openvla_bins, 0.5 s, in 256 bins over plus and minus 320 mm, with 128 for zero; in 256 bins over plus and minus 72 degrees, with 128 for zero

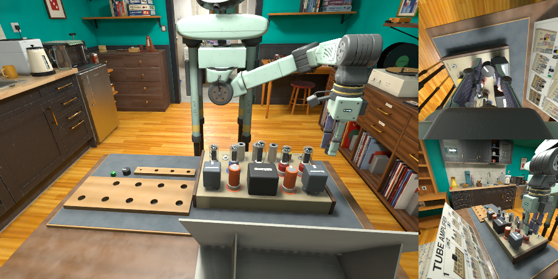R 338 18 608, 3 88 48, -27 47 -84, 26. Base. Camera 514, -2 -88 -48

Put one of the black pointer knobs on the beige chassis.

125 112 156 126 66 94 1 128 128 128
